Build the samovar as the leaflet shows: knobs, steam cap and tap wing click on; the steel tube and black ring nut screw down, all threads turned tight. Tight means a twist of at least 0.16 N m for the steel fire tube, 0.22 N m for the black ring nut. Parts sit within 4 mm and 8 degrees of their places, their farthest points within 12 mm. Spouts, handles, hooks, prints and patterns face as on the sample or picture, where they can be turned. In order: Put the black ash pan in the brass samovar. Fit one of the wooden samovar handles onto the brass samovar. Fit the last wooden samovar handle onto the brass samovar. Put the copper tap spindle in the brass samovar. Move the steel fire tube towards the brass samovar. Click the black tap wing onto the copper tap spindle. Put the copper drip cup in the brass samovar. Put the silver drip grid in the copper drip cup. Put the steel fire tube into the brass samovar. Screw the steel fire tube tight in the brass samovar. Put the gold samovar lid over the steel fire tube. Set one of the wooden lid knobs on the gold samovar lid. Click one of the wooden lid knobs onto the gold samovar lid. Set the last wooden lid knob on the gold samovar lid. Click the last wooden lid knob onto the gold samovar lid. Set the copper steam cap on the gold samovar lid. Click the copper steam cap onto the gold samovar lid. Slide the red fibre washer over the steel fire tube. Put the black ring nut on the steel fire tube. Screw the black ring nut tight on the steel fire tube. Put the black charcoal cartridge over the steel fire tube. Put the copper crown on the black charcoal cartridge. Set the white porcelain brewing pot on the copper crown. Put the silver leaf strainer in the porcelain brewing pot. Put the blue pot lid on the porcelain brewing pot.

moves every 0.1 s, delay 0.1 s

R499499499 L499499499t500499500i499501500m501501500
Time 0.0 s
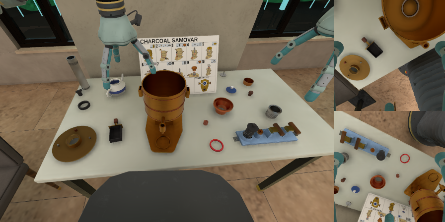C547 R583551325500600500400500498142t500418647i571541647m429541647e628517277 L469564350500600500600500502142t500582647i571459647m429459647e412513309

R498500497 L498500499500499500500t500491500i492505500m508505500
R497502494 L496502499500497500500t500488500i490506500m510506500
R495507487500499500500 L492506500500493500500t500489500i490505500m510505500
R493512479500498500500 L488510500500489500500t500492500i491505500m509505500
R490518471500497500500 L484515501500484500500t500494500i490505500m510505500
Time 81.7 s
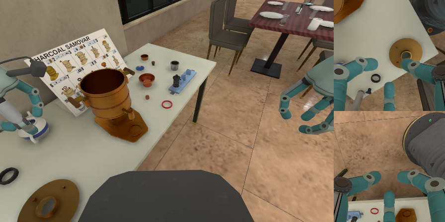C547 R576566304500600500408500460030t500477647i520511647m479512647e635528272 L422566302500600500578500437042t500529646i525486646m475485646e365526265

hold
L495500499500498500500t500509500i508495500m492496500
L488500500500496500500t500511500i510494500m490495500
L476502501500493500500
L464503502500490500500
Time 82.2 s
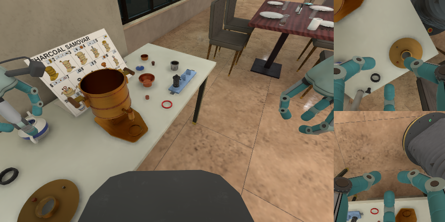C547 R576566304500600500408500460030t500477647i520511647m479512647e635528272 L420566302500600500579500439055t500536647i530483646m470483646e364526264

L452505504500486500500
L444505505500483500500
L440506505500482500500
L439506505500482501500
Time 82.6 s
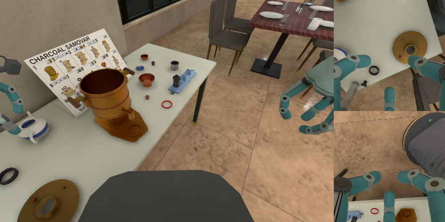C547 R576566304500600500408500460030t500477647i520511647m479512647e635528272 L405568304501600500588499452064t500540646i535480646m465480646e359533255

L439506505500482501500
L440506505500482501500
L440506505500482501500
L439506505501482501500
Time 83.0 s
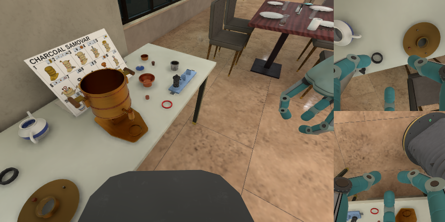C547 R576566304500600500408500460030t500477647i520511647m479512647e635528272 L382571306501600500596499473064t500540646i535480646m465480646e357540247

L439506505501482501500
L439507505500482501500
L439507505500482501500
L439507506500481502500
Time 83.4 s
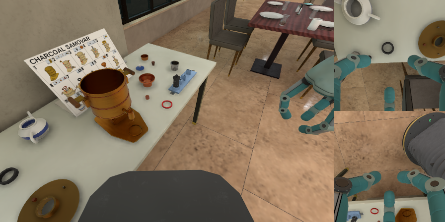C547 R576566304500600500408500460030t500477647i520511647m479512647e635528272 L360574308502600500600498496064t500540646i535480646m465480646e356543244

L440506506500482502500
L440507506500482502500
L442509505500482501500
L446511505501483501500
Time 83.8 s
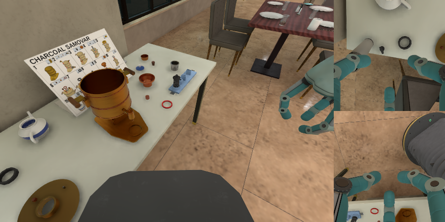C547 R576566304500600500408500460030t500477647i520511647m479512647e635528272 L338577310501600499598499519064t500540646i535480646m465480646e357542247

L455513505501486501500
L465513504501489502500
L479510503500493502500
L489507502500496501500
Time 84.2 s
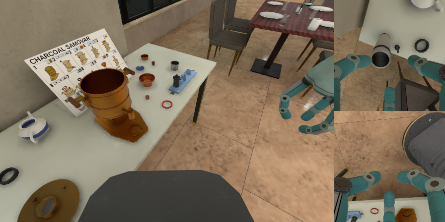C547 R576566304500600500408500460030t500477647i520511647m479512647e635528272 L320583311501600500593499537064t500540646i535480646m465480646e359539255

hold
L500500500
hold
hold
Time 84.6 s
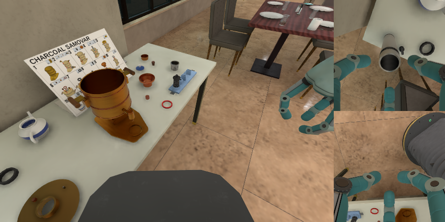C547 R576566304500600500408500460030t500477647i520511647m479512647e635528272 L317585312501600500591500541064t500540646i535480646m465480646e359539257

hold
hold
L502498499
L503497499
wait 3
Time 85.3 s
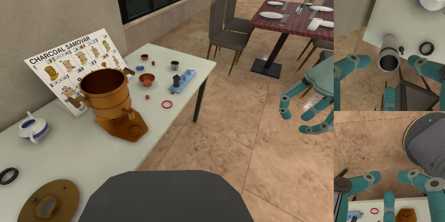C547 R576566304500600500408500460030t500477647i520511647m479512647e635528272 L318585312500600500591500540064t500540646i535480646m465480646e359540257

L501504498
L501510498
L500518497501500501500
L500522498
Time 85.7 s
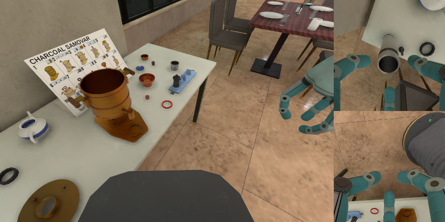C547 R576566304500600500408500460030t500477647i520511647m479512647e635528272 L318587312500600500591500541064t500540646i535480646m465480646e359540256

L500523498
L501521499t500496500i497502500m503502500
L501515499t500495500i496502500m504502500
L502510499500500500500t500495500
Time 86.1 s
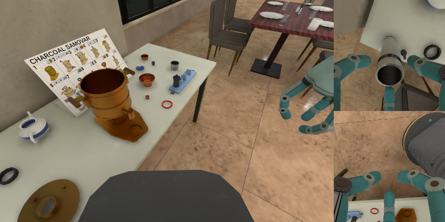C547 R576566304500600500408500460030t500477647i520511647m479512647e635528272 L317596312500600500591500541061t500538646i534481646m467481646e358544254

L501504499t500495500i496502500m504502500
L501501499t500495500m504502500
Lt500495500i497502500m504502500
Lt500495500i497502500m504502500
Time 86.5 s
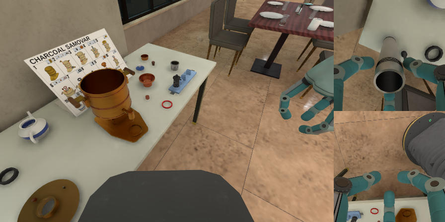C547 R576566304500600500408500460030t500477647i520511647m479512647e635528272 L317598312500600500591500541050t500531646i530483646m471484646e358546254

Lt500495500i497502500m504502500
Lt500495500i497502500m504502500
Lt500495500i497502500m504502500
Lt500501500i497502500m499500500
Lt500496499i496502499m504503499
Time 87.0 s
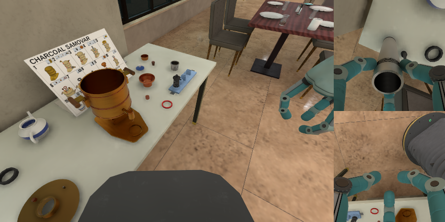C547 R576566304500600500408500460030t500477647i520511647m479512647e635528272 L317598312500600500591500541041t500526647i526485646m475485646e358546254

Lt500488495i486508495m515509494
Lt500483493i482510492m520511491
hold
Lm518511491
hold
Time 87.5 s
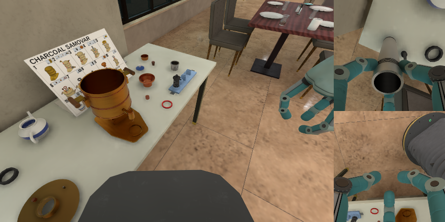C547 R576566304500600500408500460030t500477647i520511647m479512647e635528272 L317599312500600500591500541037t500524646i525486646m477486646e358546254

hold
L501495499
L501492499
L503484499
L505476499
L510467498501500501500i481511491m519512490
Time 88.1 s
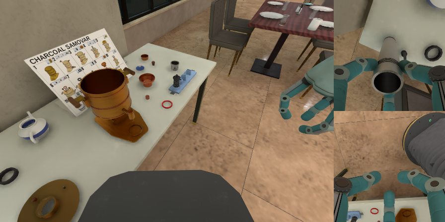C547 R576566304500600500408500460030t500477647i520511647m479512647e635528272 L317597312500600500591500541037t500524646i525486646m477486646e358545254

L516463497t500484493i480512490m520513490
L524465496501500502500t500481492i477513489m522514488
L531471496t500479491i475514487m525516486
L539480495501500501500
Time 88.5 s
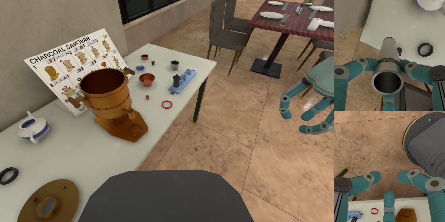C547 R576566304500600500408500460030t500477647i520511647m479512647e635528272 L322585311498600501591501541037t500524646i524486646m477486646e357543251

L544488495501500501500
L550496495t500480490
L554501496
L559504497500500500500
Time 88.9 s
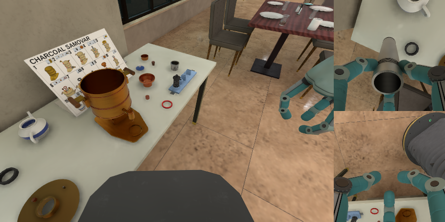C547 R576566304500600500408500460030t500477647i520511647m479512647e635528272 L337581310496600502591502541036t500524646i524486646m477486646e356545244

L562504497
L565503499
L566501501
L567499504e504485515
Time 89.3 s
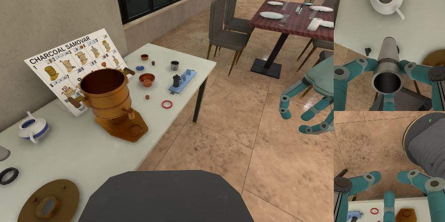C547 R576566304500600500408500460030t500477647i520511647m479512647e635528272 L359583309496600503591503541036t500524646i524486646m477486646e356548242

L566496506e505481523
L566494508500500498500e507478528
L566494508499500497500
L564495509
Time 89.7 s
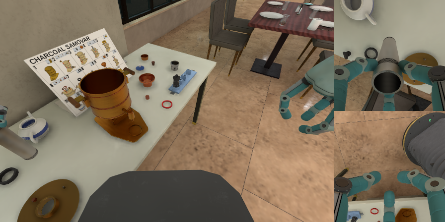C547 R576566304500600500408500460030t500477647i520511647m479512647e635528272 L383583312496600502591503541036t500524646i524486646m477486646e357542249

L561497509499500498500
L551501508499500498500
L540504506
L524506503500500498500
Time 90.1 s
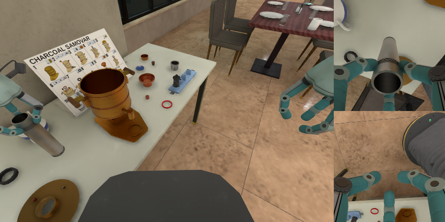C547 R576566304500600500408500460030t500477647i520511647m479512647e635528272 L404582315498600500591502541036t500524646i524486646m477486646e361536262

L512505501
L504502500
hold
hold
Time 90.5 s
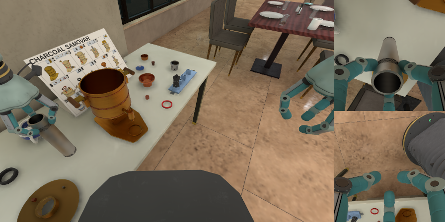C547 R576566304500600500408500460030t500477647i520511647m479512647e635528272 L411585316499600500591501541036t500524646i524486646m477486646e362535266

hold
hold
L500499499
L499499499
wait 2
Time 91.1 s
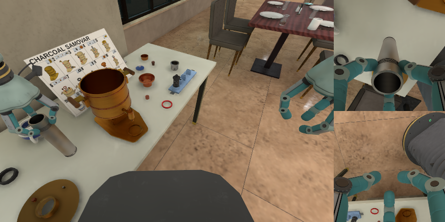C547 R576566304500600500408500460030t500477647i520511647m479512647e635528272 L411585316500600500591500541036t500524646i524486646m477486646e362536266

hold
L500501499
L501506499
L501513499
L501517500499500501500
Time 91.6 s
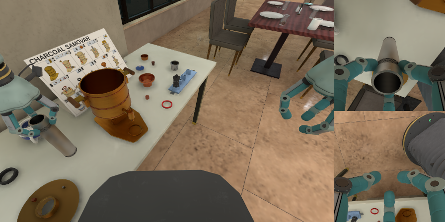C547 R576566304500600500408500460030t500477647i520511647m479512647e635528272 L411586316500600500591500541036t500524646i524486646m477486646e362536266

L501520500
L502520500
L502517499
L501513499
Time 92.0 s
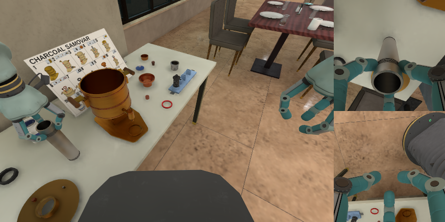C547 R576566304500600500408500460030t500477647i520511647m479512647e635528272 L411593316499600499591502541036t500524646i524486646m477486646e362539267

L500509499
L500506499
hold
hold
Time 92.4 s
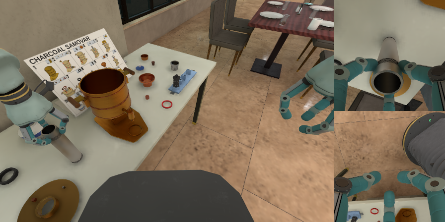C547 R576566304500600500408500460030t500477647i520511647m479512647e635528272 L411598316499600499591501541036t500524646i524486646m477486646e362541267

hold
L500499499t500490496i487508494m513509494
Lt500499500i499500500m501500500
Lt500501500i501499500m499499500
Lt500502500i502499500m498499500
L500499499t500503500i503499500m497499500
Lt500508500i505497500m495498500
Li504498500
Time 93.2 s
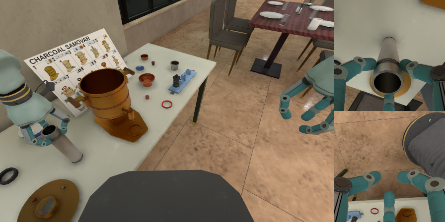C547 R576566304500600500408500460030t500477647i520511647m479512647e635528272 L411598316499600499591501541043t500527646i527484646m474485646e362541267

Li501499500
Lt500502500
hold
L500497499
L500495499
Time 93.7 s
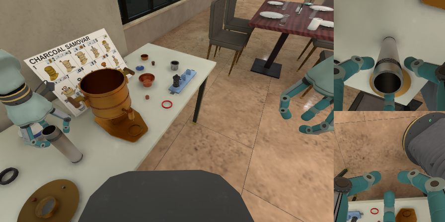C547 R576566304500600500408500460030t500477647i520511647m479512647e635528272 L411598316499600499591501541053t500534646i529483646m470483646e362541267

L500490499
L501485499
L501481499
L500478499
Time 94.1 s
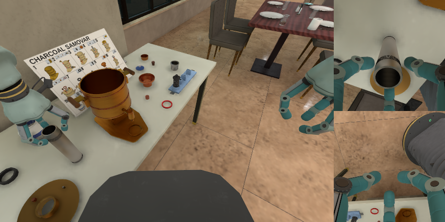C547 R576566304500600500408500460030t500477647i520511647m479512647e635528272 L411595316499600500591501541053t500534646i529483646m470483646e362540267

L498478499500498500500
L494479498500495500500
L490483497500490500500
L485487496500486500500
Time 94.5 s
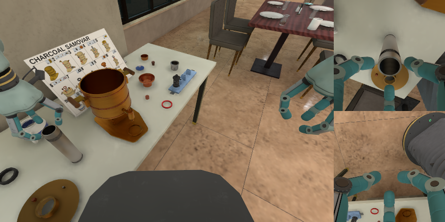C547 R576566304500600500408500460030t500477647i520511647m479512647e635528272 L410588316499600500590501544053t500534646i529483646m470483646e362537267

L481492496500483500500t500492500i494504500m507504500
L477496495500481500500t500497499i497502499m503502499
L475499495500479500500t500491497i489507496m512507496
L473501495500478500500t500496500i497502500m504502500
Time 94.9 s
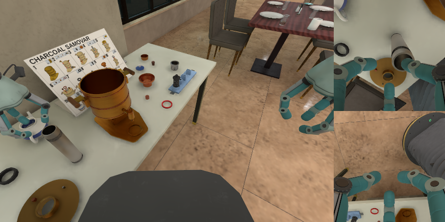C547 R576566304500600500408500460030t500477647i520511647m479512647e635528272 L403585315499600499578501562043t500529646i526485646m474485646e361538262

L473502495500478500500t500498501
L472504495500478500500t500499502i500500502m500500502
L473505494500477500500t500499500i498501500m502501500
L473507494500477500500t500489496i487508495m514508494
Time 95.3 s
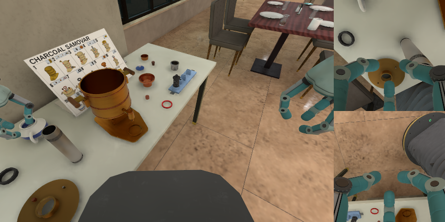C547 R576566304500600500408500460030t500477647i520511647m479512647e635528272 L393586313500600499558501582035t500526647i522487646m478487646e358541255

L473508495500477501500t500498499i498501499m502502499
L474508495500478501500t500492497i491505496m510506496
L475509495500478501500t500505502i505497503m494496503
L475510494500478500500t500504502i505497503
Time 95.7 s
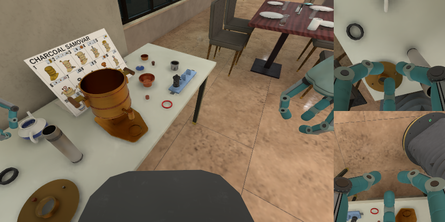C547 R576566304500600500408500460030t500477647i520511647m479512647e635528272 L383590312500600499532501595018t500519644i515492643m486492643e357545250

L475511495500477500500m493496503
L475512495500477500500
L476512495500477501500
L476513494500478501500
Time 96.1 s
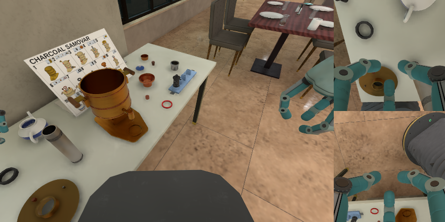C547 R576566304500600500408500460030t500477647i520511647m479512647e635528272 L374594310501600499503501600031t500524646i520488646m480488646e356548245

L477513495500478500500
L476513495500478500500
L477514495500477500500
L477514494500477501500
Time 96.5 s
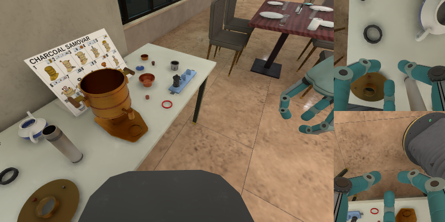C547 R576566304500600500408500460030t500477647i520511647m479512647e635528272 L365600309501600498475502597031t500524646i521488646m480488646e355551241

L477514494501477501500
L477514494501478501500
L478514494500478501500
L478514494500478500500
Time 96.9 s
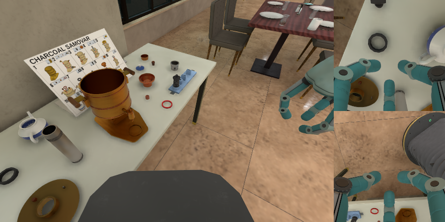C547 R576566304500600500408500460030t500477647i520511647m479512647e635528272 L356606307501600499448501586031t500524646i521488646m480488646e355552237

L477513494500477501500
L476513494501477501500
L477513494500477501500
L477513493500478500500
